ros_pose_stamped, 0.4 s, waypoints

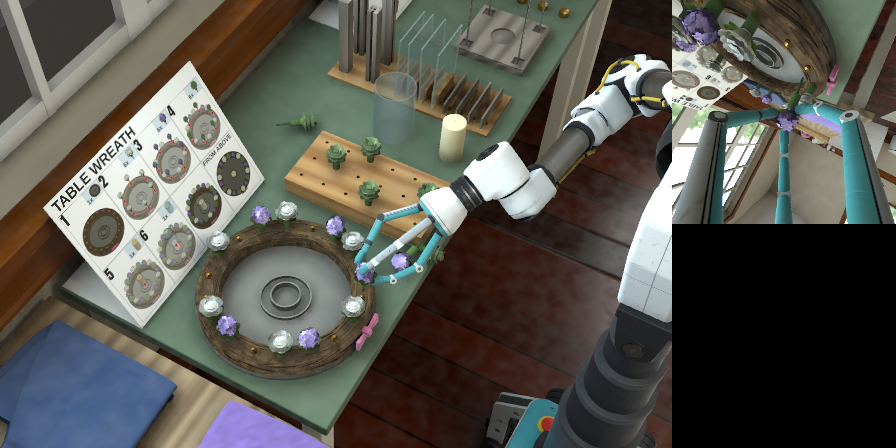R 461 122 918, 45 78 -43, -87 50 0, 33, tips 0 -18 198, 23 13 199, -21 13 199. Base. Camera -1 936 2229, 33 -52 -78, -85 -53 -1
pose: {position: {x: 0.4607, y: 0.1215, z: 0.9181}, orientation: {x: -0.424, y: 0.730, z: 0.267, w: 0.464}}
gripper: {position: 0.0332}
thumb: {thumb_x: 0.0000, thumb_y: -0.0179, thumb_z: 0.1980}
index: {index_x: 0.0233, index_y: 0.0128, index_z: 0.1994}
middle: {middle_x: -0.0210, middle_y: 0.0127, middle_z: 0.1991}
base: {forward: 0.0000, left: 0.0000, turn_left: 0.000}

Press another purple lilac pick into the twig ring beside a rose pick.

pose: {position: {x: 0.4618, y: 0.1217, z: 0.9126}, orientation: {x: -0.421, y: 0.731, z: 0.272, w: 0.464}}
gripper: {position: 0.0184}
thumb: {thumb_x: 0.0010, thumb_y: -0.0039, thumb_z: 0.1938}
index: {index_x: -0.0049, index_y: -0.0006, index_z: 0.1890}
middle: {middle_x: 0.0037, middle_y: 0.0011, middle_z: 0.1902}
base: {forward: -0.0001, left: -0.0002, turn_left: 0.000}
